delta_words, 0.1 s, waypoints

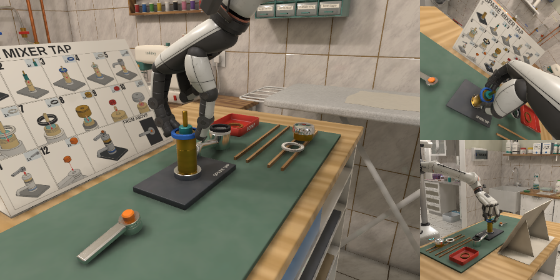R -48 176 539, 1 100 0, -85 0 53, 44, tips 22 33 177, 34 99 178, 9 98 178, -14 61 79, -31 59 72. Camera 296, -1 35 94, 100 2 0

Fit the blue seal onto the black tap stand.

R right 1 down 13 away 1 tipaway 0 close 15t501515497i499494499m500492497r500500500l501500500
